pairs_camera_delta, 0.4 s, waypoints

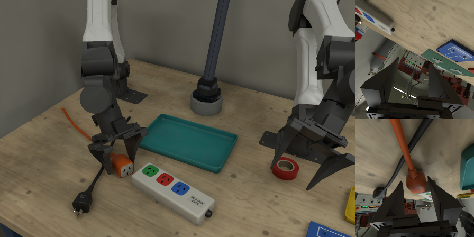R -140 111 788, 31 94 16, 77 -35 53, 61. L 223 109 639, -54 84 -12, 84 51 -18, 75. Camera 566, 0 -82 -57

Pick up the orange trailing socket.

R: position x=+0 y=+5 z=+3 rotation rx=-0.1 ry=+0.0 rz=+0.0
